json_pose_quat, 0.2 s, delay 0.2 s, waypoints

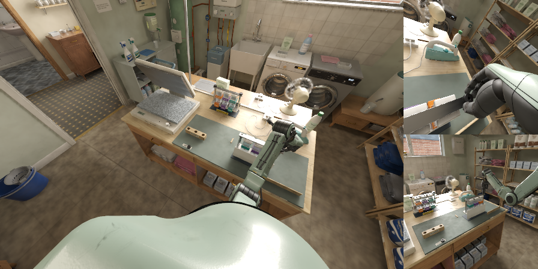R 730 -119 256, 1 0 -100, 69 -72 1, 21, tips 18 34 149, 31 73 150, 8 74 150, -14 51 68. Base. Camera 95 40 944, 54 33 -78, 53 -85 0
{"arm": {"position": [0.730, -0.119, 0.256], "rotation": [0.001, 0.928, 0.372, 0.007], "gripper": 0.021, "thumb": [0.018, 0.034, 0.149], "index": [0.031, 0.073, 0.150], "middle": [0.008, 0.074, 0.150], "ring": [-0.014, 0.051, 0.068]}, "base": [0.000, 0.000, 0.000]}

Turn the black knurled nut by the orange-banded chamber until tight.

{"arm": {"position": [0.730, -0.118, 0.256], "rotation": [0.005, 0.998, 0.059, 0.000], "gripper": 0.006, "thumb": [0.021, 0.053, 0.144], "index": [0.029, 0.062, 0.147], "middle": [0.008, 0.065, 0.147], "ring": [-0.014, 0.052, 0.068]}, "base": [-0.001, 0.000, 0.000]}
